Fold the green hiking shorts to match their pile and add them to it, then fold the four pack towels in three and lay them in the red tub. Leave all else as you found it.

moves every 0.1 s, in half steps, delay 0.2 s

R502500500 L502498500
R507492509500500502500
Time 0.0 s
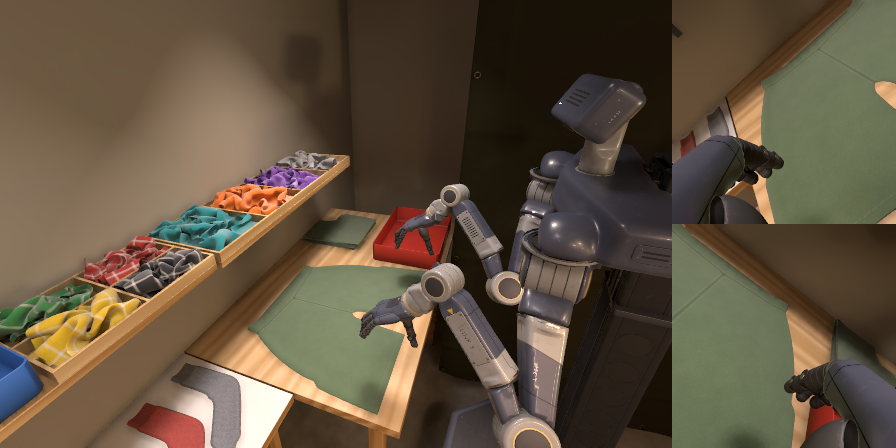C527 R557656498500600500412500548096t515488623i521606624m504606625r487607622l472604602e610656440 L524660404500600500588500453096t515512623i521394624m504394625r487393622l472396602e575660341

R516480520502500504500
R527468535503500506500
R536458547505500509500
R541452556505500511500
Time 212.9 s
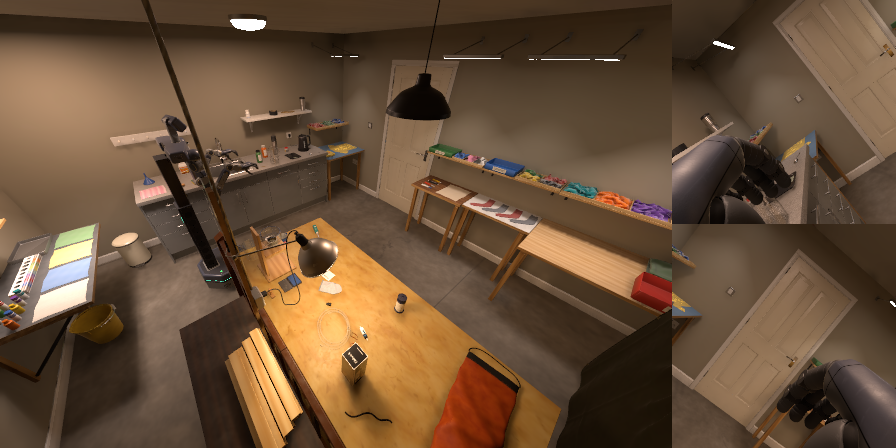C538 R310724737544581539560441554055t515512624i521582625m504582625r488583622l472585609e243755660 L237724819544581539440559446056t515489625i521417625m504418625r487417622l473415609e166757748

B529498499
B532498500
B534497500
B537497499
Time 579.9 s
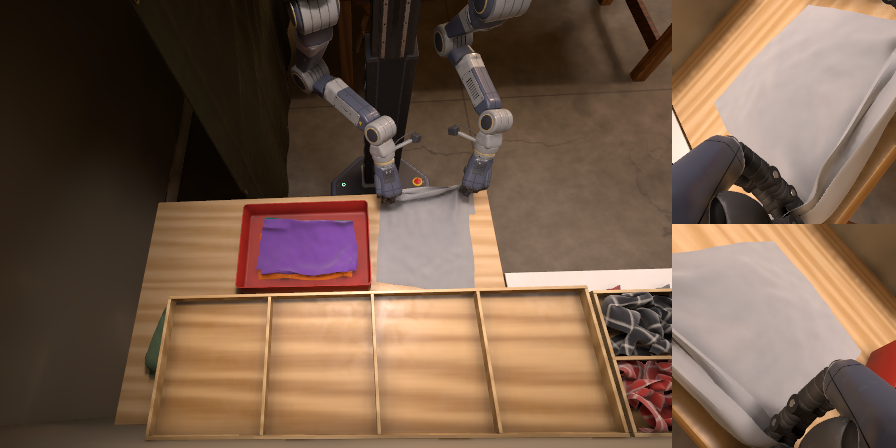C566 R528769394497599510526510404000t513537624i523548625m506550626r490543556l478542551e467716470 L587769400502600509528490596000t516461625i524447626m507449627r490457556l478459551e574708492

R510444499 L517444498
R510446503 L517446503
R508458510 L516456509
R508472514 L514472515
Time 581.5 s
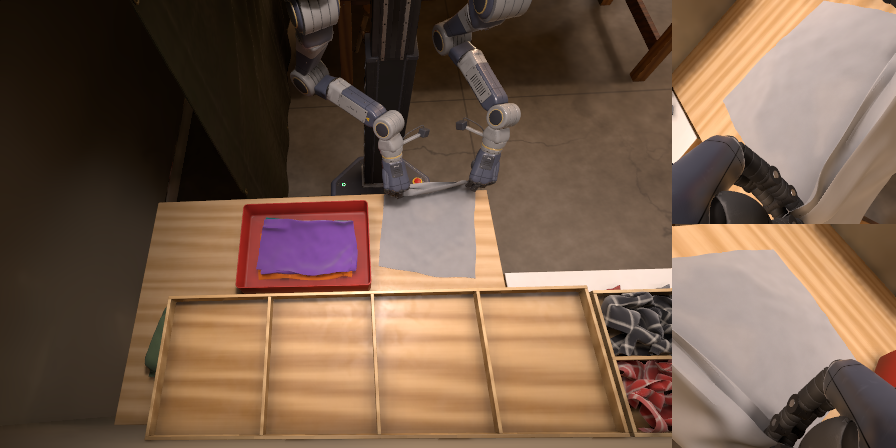C566 R534770399497599510526510404000t513537624i523548625m506550626r490543556l478542551e467717469 L592770404502600509528490596000t516461625i524447626m507450627r490457556l478459551e573707494

hold
hold
hold
hold
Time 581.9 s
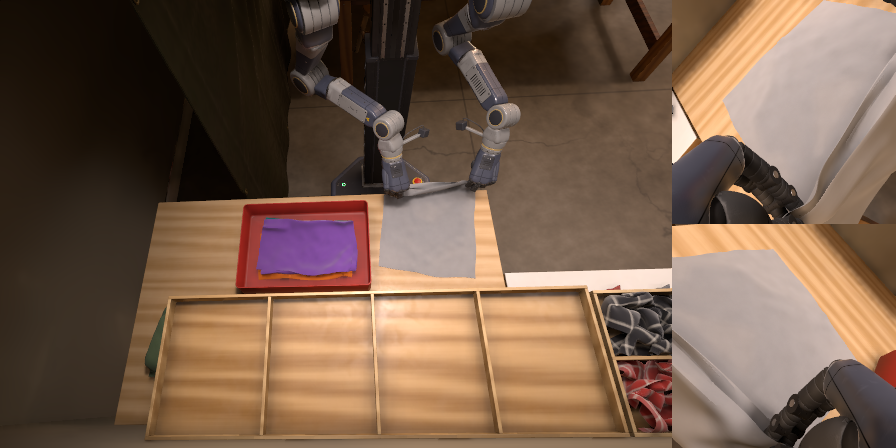C566 R534770399497599510526510404000t513537624i523548625m506550626r490543556l478542551e467717469 L592770404502600509528490596000t516461625i524447626m507450627r490457556l478459551e573707494

hold
R496502502 L503502502
R497510505 L503510506
R497520510 L502518513
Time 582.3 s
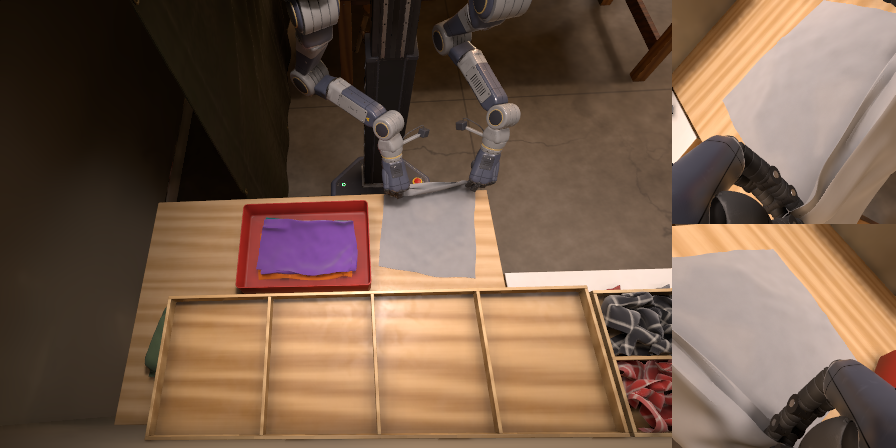C566 R534770399497599510526510404000t513537624i523548625m506550626r490543556l478542551e467717469 L592771404502600509528490596000t516461625i524447626m507450627r490457556l478459551e573707494

R496526511 L503524515
R495526513 L503526515
R494520510 L504522514
R496514507 L503514511
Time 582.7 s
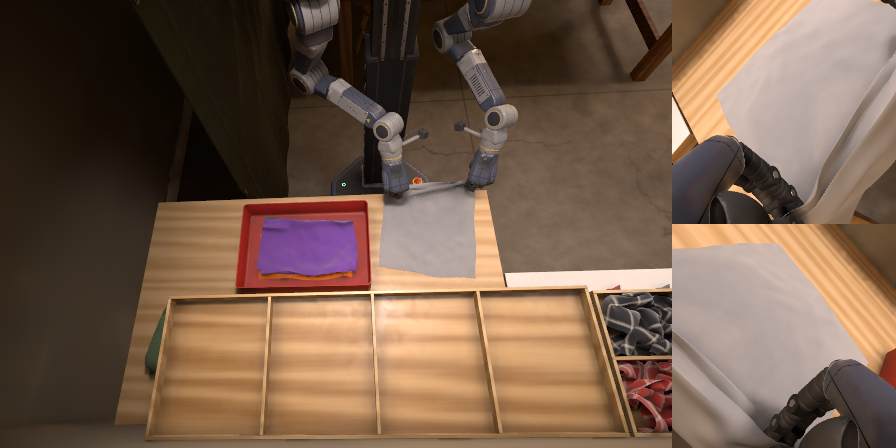C566 R534775401497599510527510404000t513537624i523548625m506550626r490543556l478542551e466716470 L592775407502600509528490596000t516461625i524447626m507450627r490457556l478459551e573706495

R496508502 L503508506
hold
R495504501
hold
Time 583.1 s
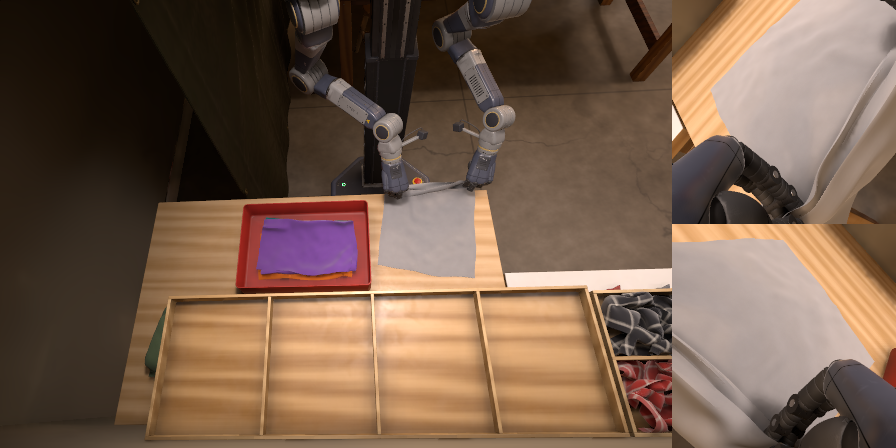C566 R534777402497599510527510404000t513537624i523548625m506550626r490543556l478542551e466716470 L592777408502600509528490596000t516461625i524447626m507450627r490457556l478459551e573705496

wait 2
Lt505454473i494523488m496524484
Lt503467483i497514493m498514490r500501502l500501501
Lt500494496i500494500m499494497r500502507l501502506
Lt498514499i500483500m500482498r500502506l501502505
Lt497519499i499483499m500480499
Lt497520500i499486498m500484500r500500502l500500502
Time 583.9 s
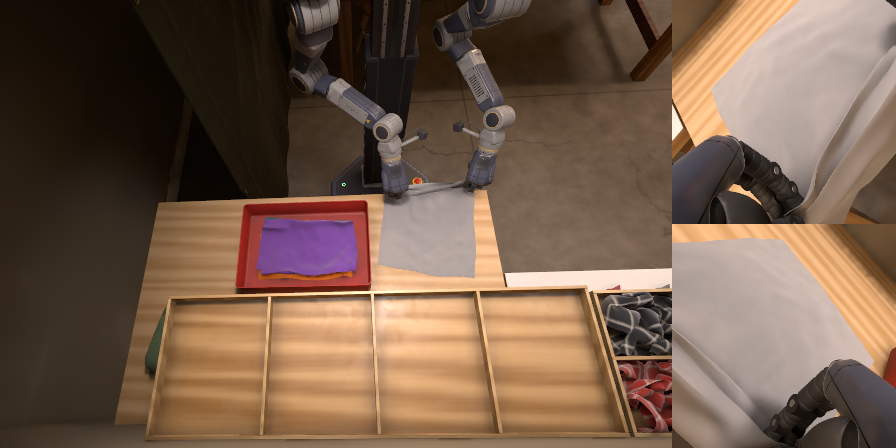C566 R534777402497599510526510404000t513537624i523548625m506550627r490543556l478542551e466716470 L593777408503600509528490596004t517461623i525440626m506442625r490459561l479461555e573705496

Rm497476484 Lt499508500i499495499m500494500r500500502
Lr500500502l500500502
Lt501499501i500501501m500501501r500500502
Lr500500502l500500502
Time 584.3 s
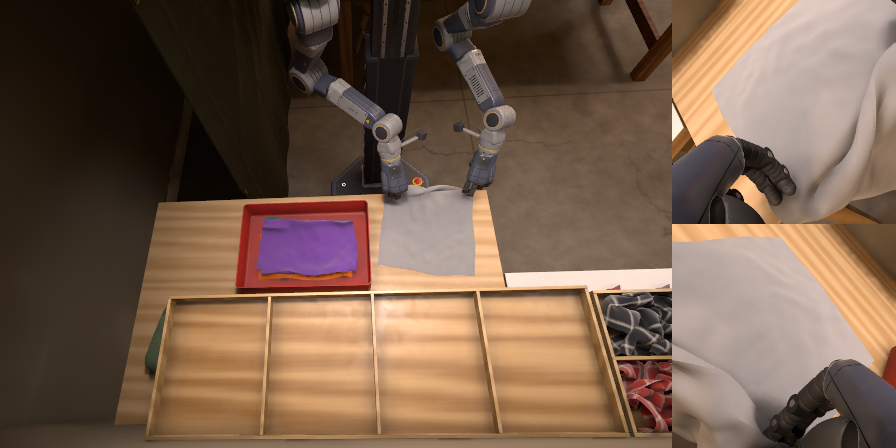C566 R533777402497599510526511404000t513537624i523548625m506550627r490543556l478542551e466716470 L593777408503600509528490595036t514479624i524428625m506428625r490459564l478461558e573705496

hold
Ll501500501
hold
hold
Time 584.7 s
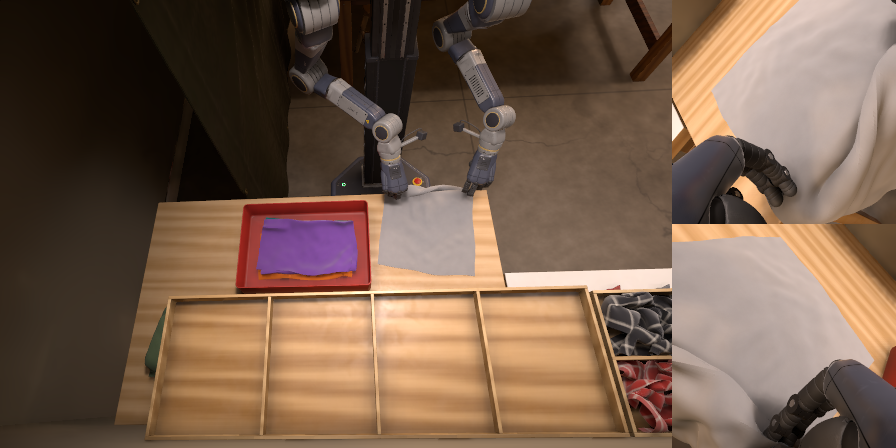C566 R533777402497599510526511404000t513537624i523548625m506550627r490543556l478542551e466716470 L593777408503600509528490595034t515478625i524428625m506428626r490459566l478461559e573705496

hold
L497500501
hold
hold
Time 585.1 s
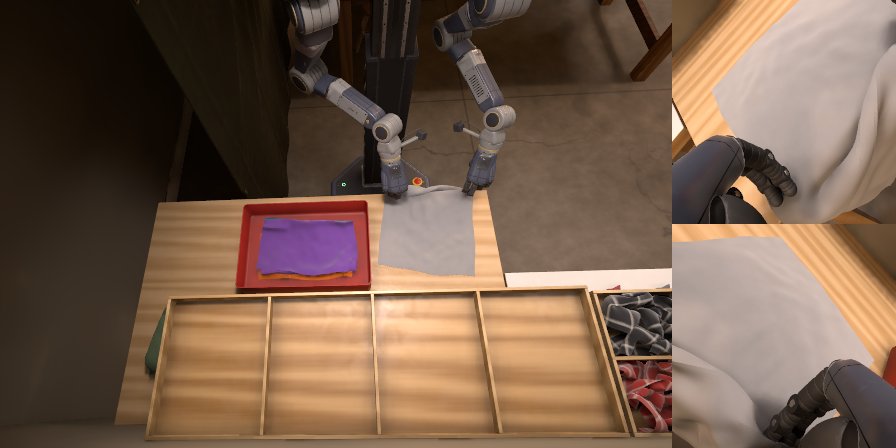C566 R533777402497599510526511404000t513537624i523548625m506550627r490543556l478542551e466716470 L593777408503600509528490595034t515478625i524428625m506428626r490459566l479461559e573705496

hold
hold
hold
L497488498
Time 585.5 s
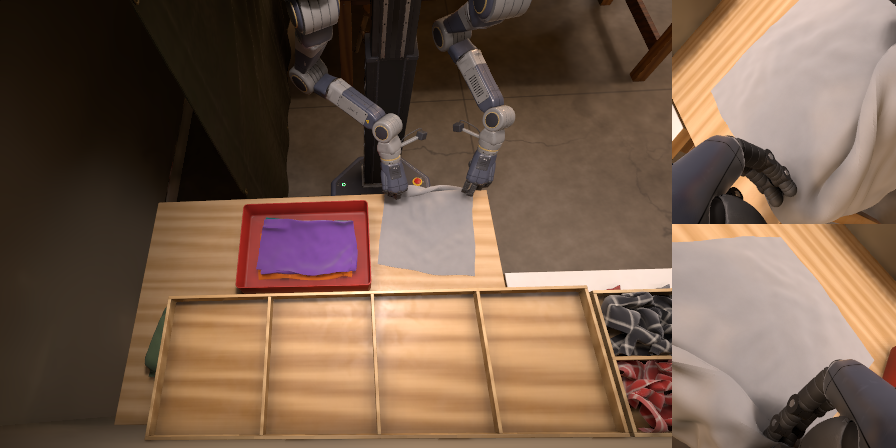C566 R533777402497599510526511404000t513537624i523548625m506550627r490543556l478542551e466716470 L592778408503600509528490595034t515478625i524428625m506428626r490459566l479461559e573705496

L494476494497498501500
L492468486495494501500
L492466479495492501500e487500495
L495480485
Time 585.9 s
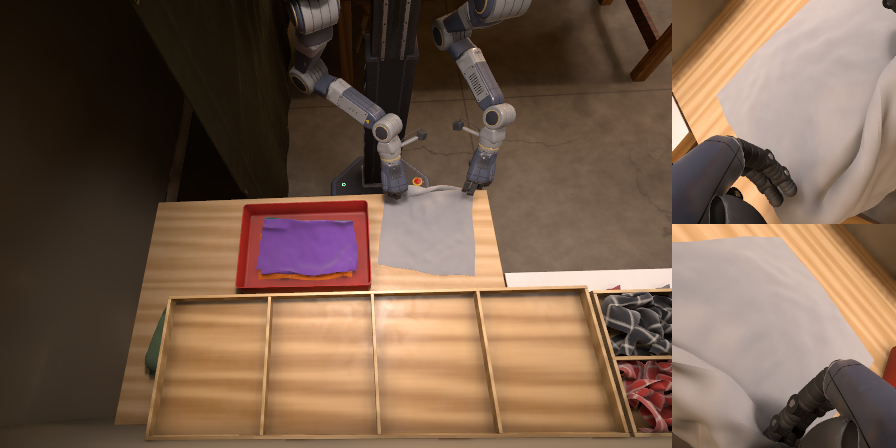C566 R533777402497599510526511404000t513537624i523548625m506550627r490543556l478542551e466716470 L591773406502600507526492596034t515478625i524428625m506428626r490459566l479461559e572704497

L499494495497498501500
hold
hold
L495494476499498502500t500504500i500497500m500496500
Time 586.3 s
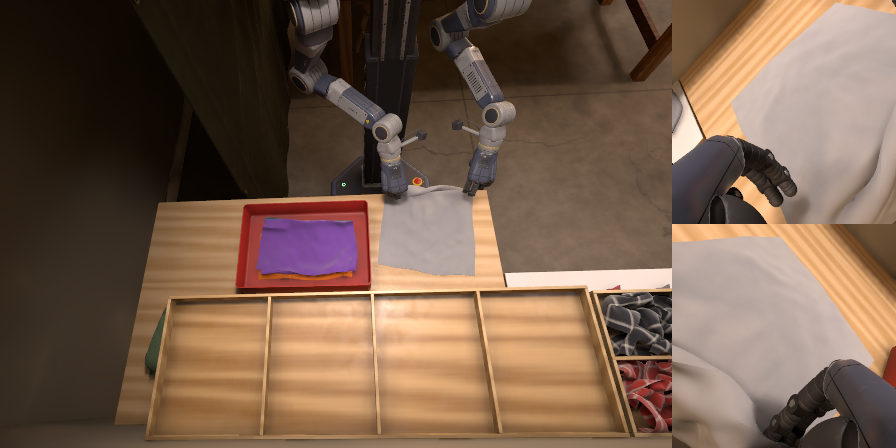C566 R533777402497599510526511404000t513537624i523548625m506550627r490543556l478542551e466716470 L591770404502600505524495597034t515478625i524428625m506428626r490459566l479461559e571705496

L493490449496494502500t500512500i500488500m500488500
L493492438495492501500t500512500i500488500m500488500
L492496439496492500500
L492500439494492499500
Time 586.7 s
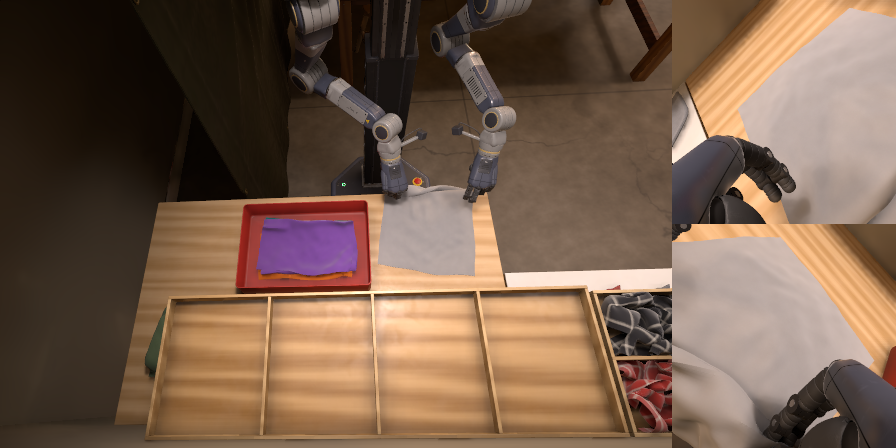C566 R533777402497599510526511404000t513537624i523548625m506550627r490543556l478542551e466716470 L590769395500600503520497598053t515487625i524419626m506418626r490459566l479461559e572709490

L492504442493490500500
L494508448495490501500
L493510452496492500500
L496510460496494500500
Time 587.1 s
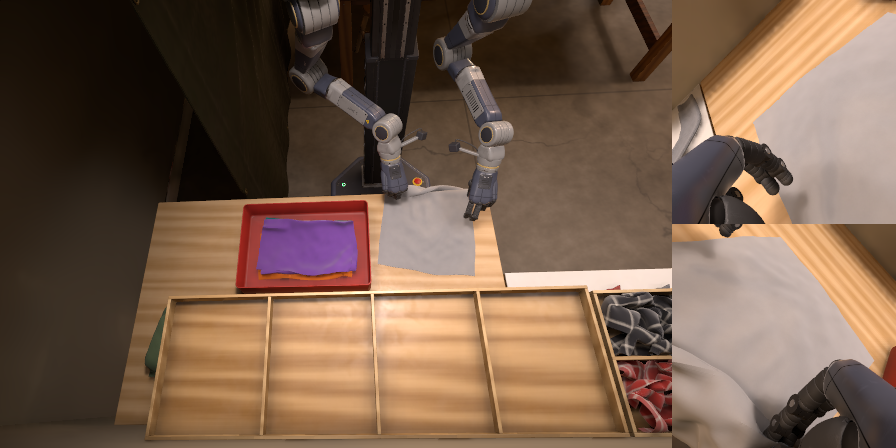C566 R533777402497599510526511404000t513537624i523548625m506550627r490543556l478542551e466716470 L588770382500600499513501599059t515490625i524416626m506416626r490459566l479461559e574713482

L497508473497496501500
L498504487
hold
L499500502
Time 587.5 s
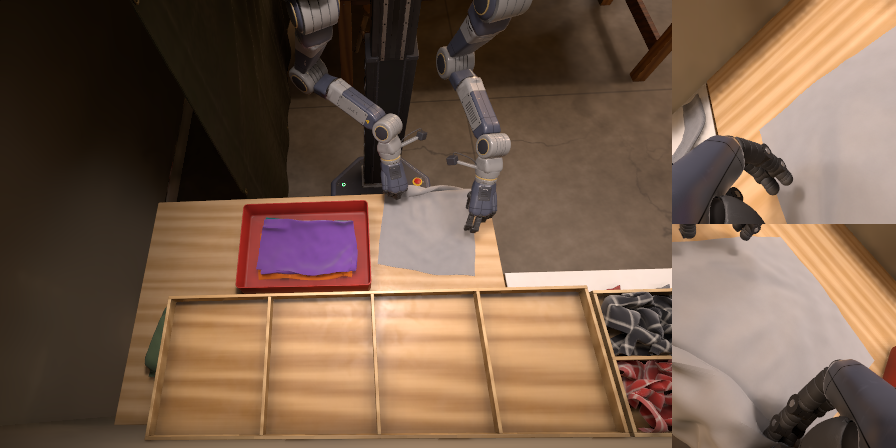C566 R533777402497599510526511404000t513537624i523548625m506550627r490543556l478542551e466716470 L587772375500600498510502599059t515491625i524416626m506416626r490459566l479461559e576715477

hold
L499502502
L502514501
L502530501
L502536501
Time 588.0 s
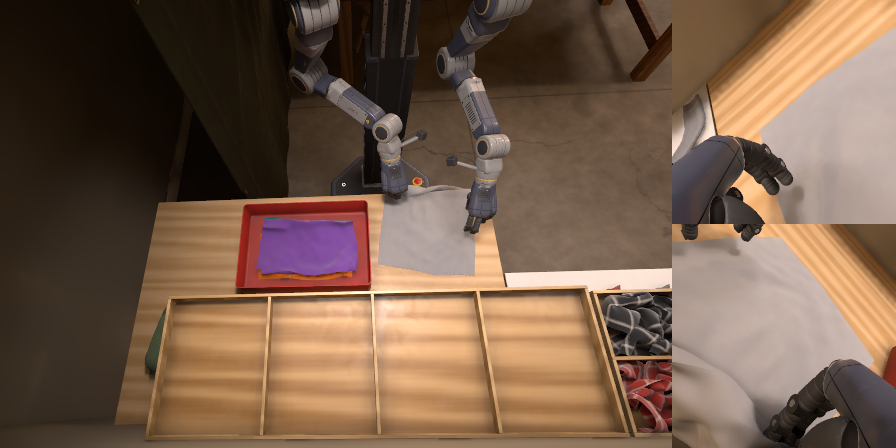C566 R533777402497599510526511404000t513537624i523548625m506550627r490543556l478542551e466716470 L588774375500600498510502599059t515491625i524416626m506416626r490459566l479461559e576715477

L501534503
L501518503
L500508504
L501508503
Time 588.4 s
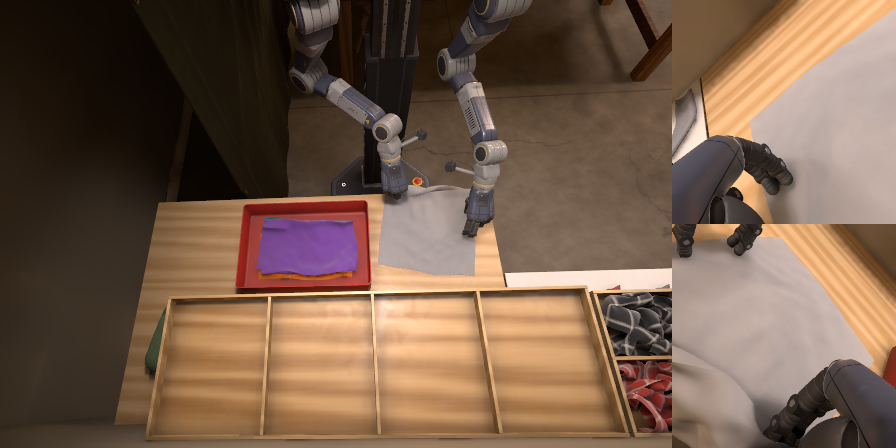C566 R533777402497599510526511404000t513537624i523548625m506550627r490543556l478542551e466716470 L588779375500600497510503599060t515491624i524416626m506416626r490459566l479461559e576716476

hold
Rt508542476m497477484
R500498500t506531485i497490494m498486490r499499502l500499501
R500496500t503506497i500508500m500505497r500499504l500499503
R502496501t502488500i501519501m500518498r500498508l501497506
Rt501483501i501521501m499519499r500499505l501498507
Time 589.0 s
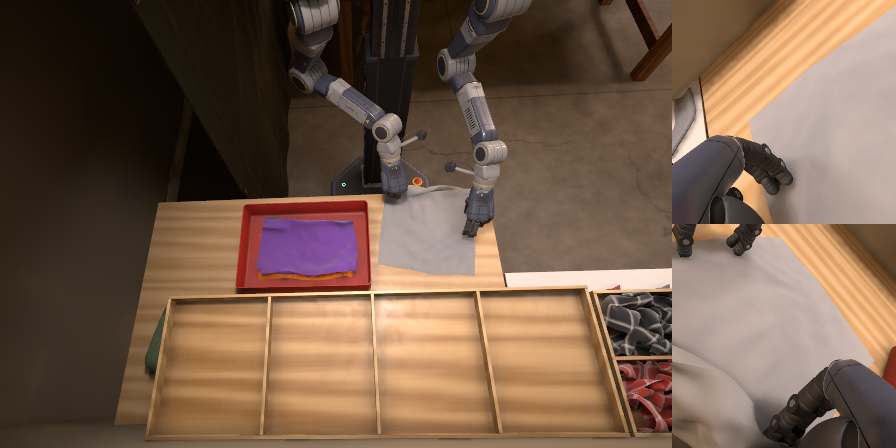C566 R533777402497599510526511404000t513538624i523549625m507552626r490543557l478541552e466716470 L588779375500600498510502599060t515491624i524416626m506416626r490459566l479461559e576716476

Rt500483501i500517500m499515500 Lm500500499
Rt500493501i500507500m500505501r500500502
Rt500499500i500501500l500500501
Rr500500502
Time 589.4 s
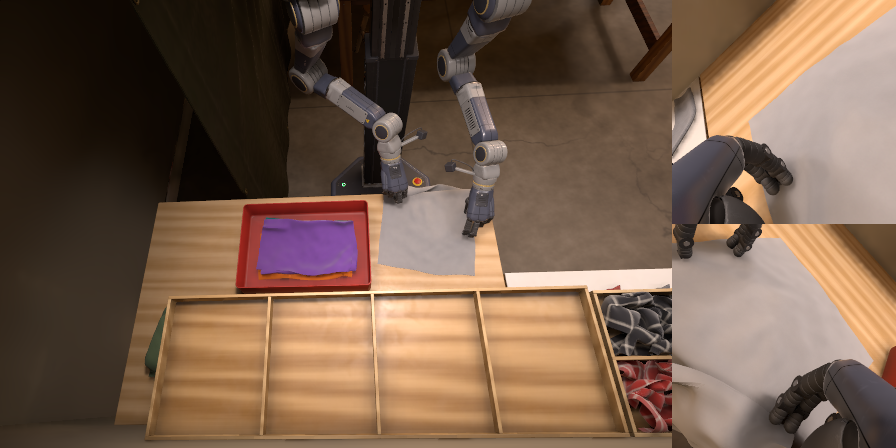C566 R533776402497599510526511404033t515523624i524571625m506571625r490541563l479539559e466716470 L588779375500600498510502599060t515491624i524416626m506416625r490459566l479461559e576716476

R498500499m500499500 Lt499499500m500500501
R499500497r500499501
Rr500499501
hold
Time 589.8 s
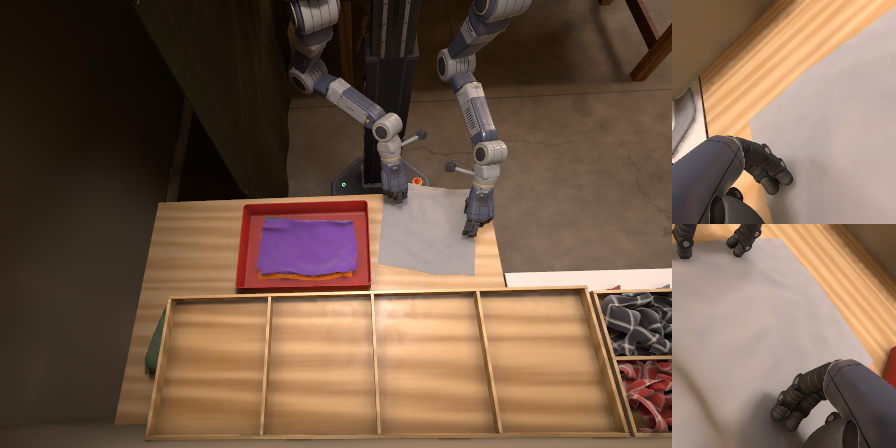C566 R533776402497599510526511404032t515523624i524571625m507571626r490541565l478539559e466716470 L588779375500600498510502599060t515491624i524416626m506416625r490459566l479461559e576716476

hold
hold
R500500500
hold
